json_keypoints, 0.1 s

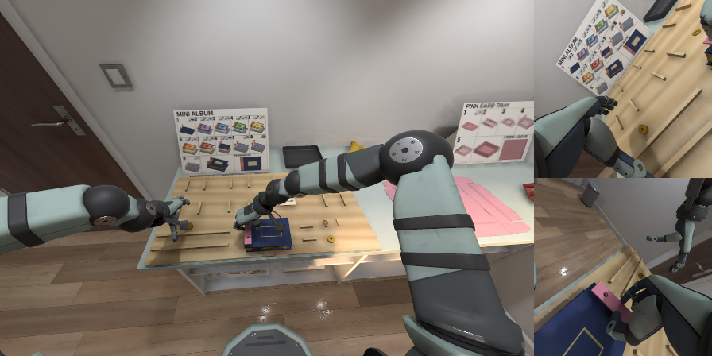R 441 43 66, 0 1 -100, -1 100 1, 9, tips 15 23 91, 15 53 92, 6 37 53, -9 35 47. L 457 249 116, -1 1 -100, -100 -1 1, 81, tips 13 25 94, 18 -104 95, 4 -105 96, -11 -105 93. Base. Camera 136 -3 615, 71 -4 -71, -6 -100 0
{"right": {"points": [440.6, 42.7, 186.2, 441.1, 28.8, 66.2, 440.9, 58.2, 66.3], "thumb": [14.6, 23.0, 91.0], "index": [14.6, 52.9, 92.3], "middle": [5.6, 37.2, 52.9], "ring": [-8.6, 35.3, 47.4]}, "left": {"points": [458.5, 248.4, 235.6, 406.7, 248.8, 116.3, 507.3, 249.6, 115.0], "thumb": [13.1, 25.5, 93.8], "index": [18.0, -103.7, 95.0], "middle": [3.7, -105.0, 95.7], "ring": [-10.9, -105.0, 92.5]}, "base": [0.0, 0.0, 0.000]}

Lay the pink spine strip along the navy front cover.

{"right": {"points": [440.4, 44.1, 185.7, 441.0, 34.9, 65.6, 440.8, 54.9, 65.7], "thumb": [14.2, 27.0, 88.9], "index": [15.6, 46.0, 89.2], "middle": [5.6, 36.7, 53.2], "ring": [-8.6, 34.8, 48.1]}, "left": {"points": [458.5, 248.2, 235.7, 406.8, 248.6, 116.3, 507.3, 249.5, 115.1], "thumb": [13.0, 26.0, 93.7], "index": [17.9, -103.0, 94.7], "ring": [-10.8, -104.2, 93.2]}, "base": [-0.1, 0.2, 0.000]}
